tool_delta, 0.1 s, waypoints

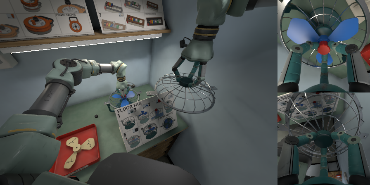R 196 211 320, 1 100 0, 96 -1 -28, 41, tips 0 -28 146, 25 14 145, -25 14 145. L -121 507 548, 0 100 0, 17 0 -98, 26, tips 0 21 146, 16 -13 145, -20 -9 145. Base. Head 13 41. Camera 1541, 0 66 75, 100 0 0

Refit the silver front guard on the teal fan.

R500499500500500500485t499529485i468482480m536478475 L499500499500500527487t500498499i498503499m504500499 B500500500 E499500
